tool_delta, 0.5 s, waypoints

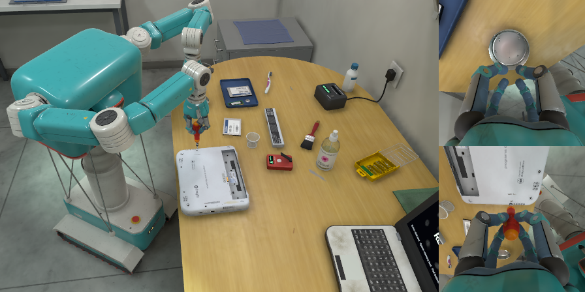R -55 787 896, -1 100 1, -83 -2 56, 17, tips 0 -16 122, 14 0 122, 0 14 122, -16 0 122. L -82 834 1214, 0 100 0, 15 0 -99, 22, tips 0 18 123, 18 0 123, 0 -18 123, -18 0 123. Base. Camera 1674, 2 69 72, 100 -3 0

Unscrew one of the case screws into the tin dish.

R499500502500499628485t501530477i460506463m504460462r539508466 L500500500500500500499t500499500i500500500m500500500r500500500 B500500500
